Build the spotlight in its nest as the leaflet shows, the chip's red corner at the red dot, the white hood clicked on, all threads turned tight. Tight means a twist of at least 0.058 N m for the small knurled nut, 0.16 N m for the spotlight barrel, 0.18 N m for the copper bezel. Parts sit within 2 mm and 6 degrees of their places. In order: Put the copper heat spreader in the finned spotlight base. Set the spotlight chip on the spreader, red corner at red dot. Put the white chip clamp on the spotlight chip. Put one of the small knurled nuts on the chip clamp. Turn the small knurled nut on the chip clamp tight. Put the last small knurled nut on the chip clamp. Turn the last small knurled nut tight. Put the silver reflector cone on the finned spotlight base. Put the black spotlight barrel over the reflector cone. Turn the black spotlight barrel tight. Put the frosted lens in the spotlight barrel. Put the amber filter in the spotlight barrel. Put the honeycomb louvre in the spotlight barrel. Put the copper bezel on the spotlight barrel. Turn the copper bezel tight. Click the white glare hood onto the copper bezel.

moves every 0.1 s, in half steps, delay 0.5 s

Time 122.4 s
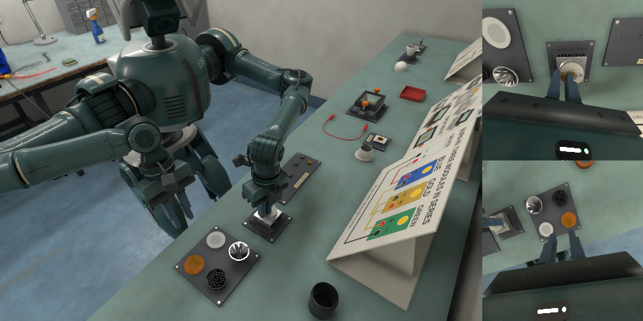C541 R464630347525594476428501430024e381581331 L511653369500600500583500556010e537597440

hold
L500500498500522502500
L500500498500540502500
L498502500500528500500
L498502500498510500500
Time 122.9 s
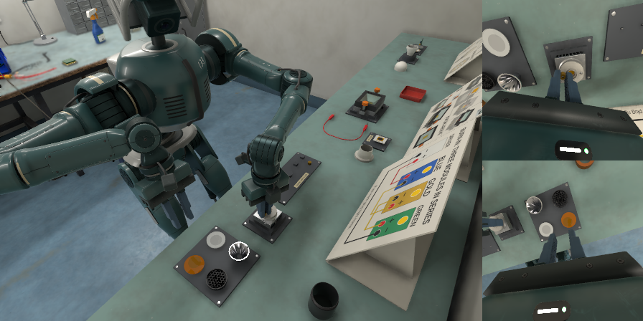C541 R464630347525594476428501430024e381581331 L511653369500600500587500549010e537597440

hold
hold
L500500498500522500500
L500500500500540502500
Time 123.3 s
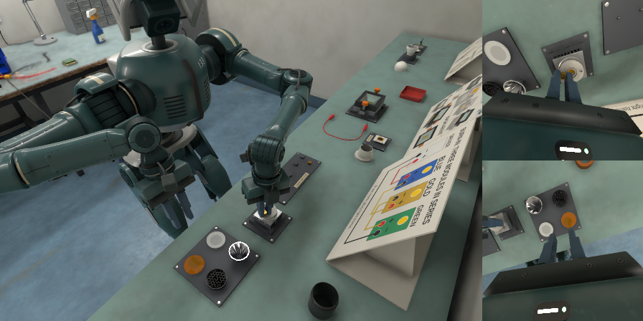C541 R464630347525594476428501430024e381581331 L511653369500600500594500533010e537597440

L500500500500528502500
L498502500500510500500
hold
L500500498
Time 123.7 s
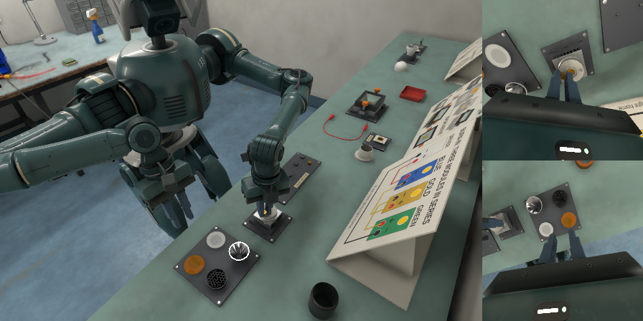C541 R464630347525594476428501430024e381581331 L511653369500600499596500529010e537597440

hold
L500500498500492500510
L500500500500454500506
L500502500500414500500
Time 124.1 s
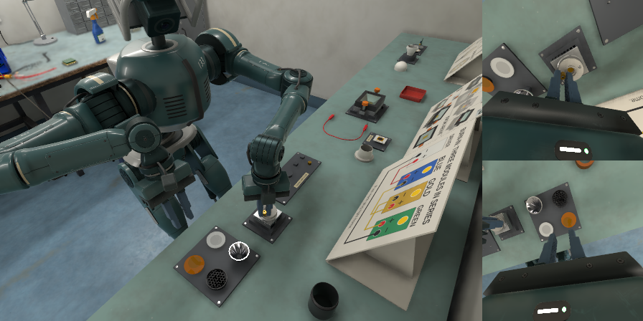C541 R464630347525594476428501430024e381581331 L511653369500600499599500513010e537597440

L500502500500398500500
L500502500500394500500
L500500502500392500500
L500500502502392500500e498514500
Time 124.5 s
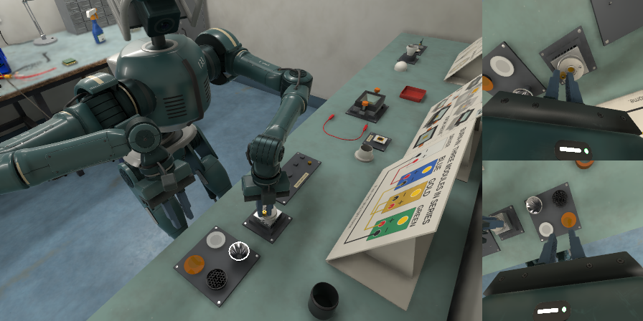C541 R464630347525594476428501430024e381581331 L511653369500600500598500519016e537597440

L500502502500394500500
L500500500500394500500
L498500500500392500500
L500500500500392500500
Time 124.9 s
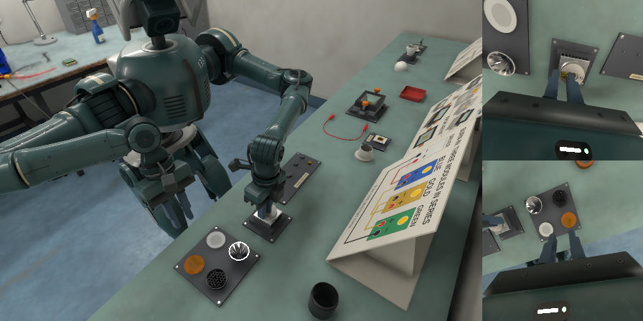C541 R464630347525594476428501430024e381581331 L511653368500600499557501582016e537597440

L500500500500392500500
L502500500500406500484
L500500500500478500500
L500500500500554500500
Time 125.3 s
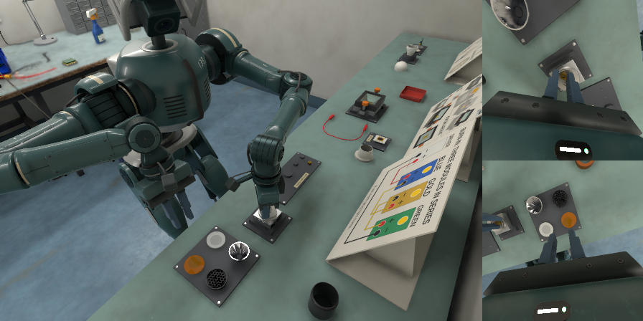C541 R464630347525594476428501430024e381581331 L511653369500600500479500598016e537599440

L500500498500588500500
L502500498500594500500
L502500500498594500500
L502502500498594500500
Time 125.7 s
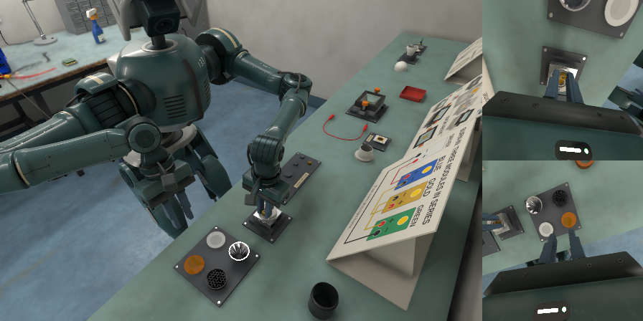C541 R464630347525594476428501430024e381581331 L511653369500600500421500562011e536600440

L502502498500594500500
L502502498500592500500
L502502498498592500500
L500502498498594500500
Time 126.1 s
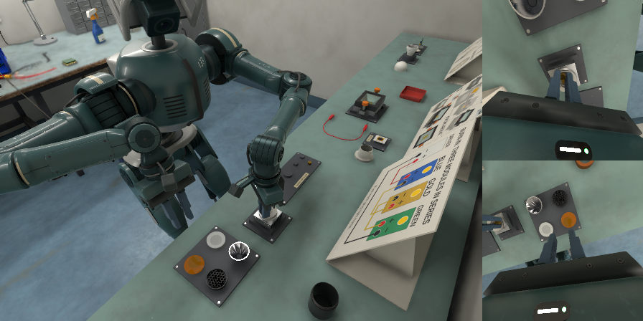C541 R464630347525594476428501430024e381581331 L511653369500600500474500597010e536599440

L500502498500596500500
L500502498500588500500
L498502500500554500500
L498500500500520500500
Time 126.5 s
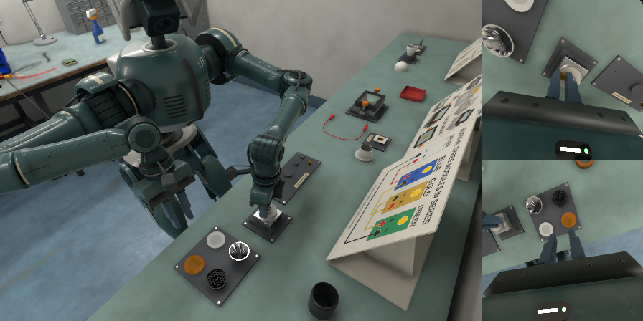C541 R464630347525594476428501430024e381581331 L511653369500600500542500591010e537598440

hold
hold
hold
L500500500500520502500
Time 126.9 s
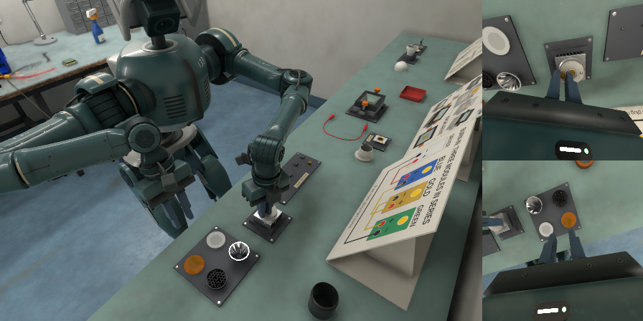C541 R464630347525594476428501430024e381581331 L511653369500600500589500546010e537597440

L500500500500538502500
L498500500500528500500
L500500500500510500500
hold
hold
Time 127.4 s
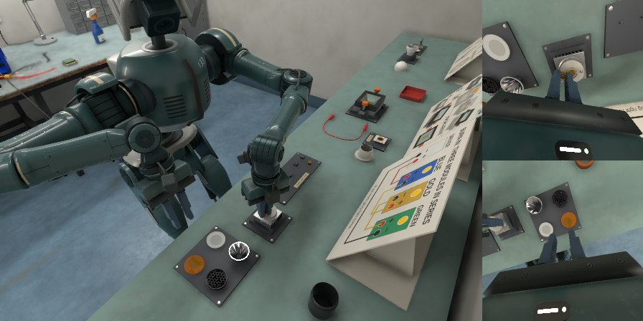C541 R464630347525594476428501430024e381581331 L511653369500600500591500542010e537597440

L500502500500522500500
L500500500500540500500
L500500500500528500500
hold
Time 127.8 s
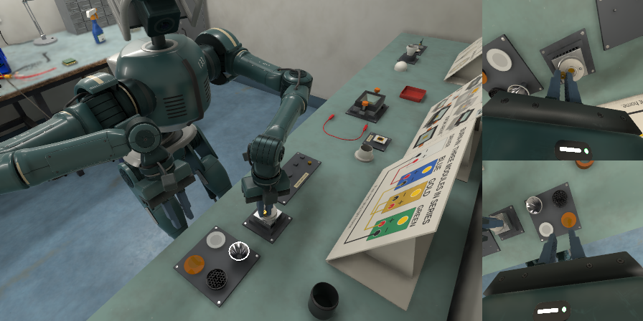C541 R464630347525594476428501430024e381581331 L511653369500600500597500525010e537597440

L500500500500502500500
hold
L500500500500504500500
L500500500500522500500
